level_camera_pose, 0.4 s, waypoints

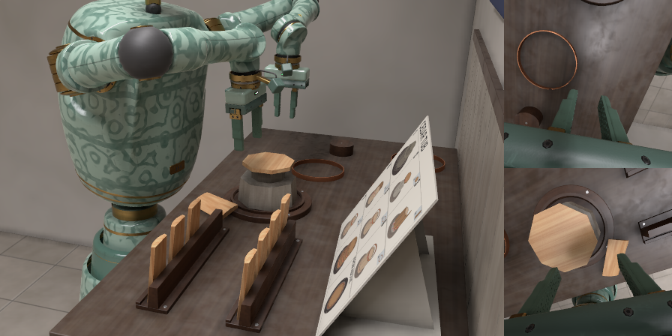R -1 416 1256, 6 100 2, -44 4 -90, 80. L 95 429 1520, -1 100 0, -96 -1 30, 30. Base. Camera 586, 1 36 93, 100 -2 0
R500604564506600502456504410080 L524607630499600500404499530030 B500500500

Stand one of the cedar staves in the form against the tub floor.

R500604564506600502456504410081 B503491410
